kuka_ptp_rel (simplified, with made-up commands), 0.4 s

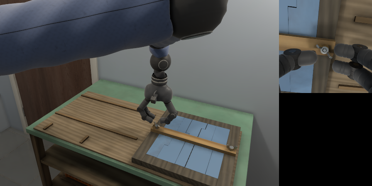R joints 110 44 -124 103 -67 9 34, 761 -321 83, 0 1 -100, -39 92 1, 25, tips 0 -25 158, 15 22 160, -15 22 160. Torso joints 635. Base. Camera 133 -842 648, 63 62 -47, 71 -70 1

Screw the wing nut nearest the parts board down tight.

PTP_REL {A1 2.31, A2 -1.23, A3 -3.91, A4 0.06, A5 2.99, A6 1.05, A7 -40.09}
GRIP(24.3)
